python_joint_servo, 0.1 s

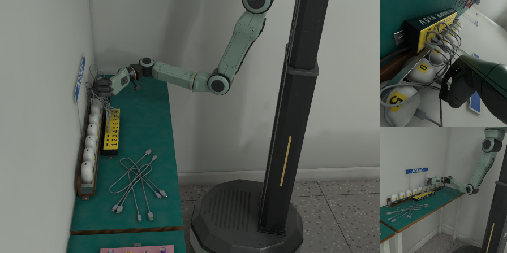R joints 8 12 86 77 -55 -163, 743 89 135, 98 14 -12, -15 99 -2, 0, tips 20 47 129, 25 63 132, 8 54 75, -13 52 67. Torso joints 655. Base. Camera 91 1732 1114, 11 -82 -56, -99 -16 4
arm.servo_j([0.139, 0.205, 1.495, 1.337, -0.961, -2.844])
arm.gripper.move(0.000)
arm.move_thumb(0.020, 0.047, 0.129)
arm.move_index(0.025, 0.063, 0.132)
arm.move_middle(0.008, 0.054, 0.075)
arm.move_ring(-0.013, 0.052, 0.067)
torso.move(0.655)
base.move(0.000, 0.000, 0.000)

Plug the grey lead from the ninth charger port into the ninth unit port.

arm.servo_j([0.139, 0.206, 1.494, 1.335, -0.963, -2.842])
arm.move_thumb(0.024, 0.056, 0.124)
arm.move_index(0.027, 0.053, 0.126)
arm.move_middle(0.008, 0.053, 0.076)
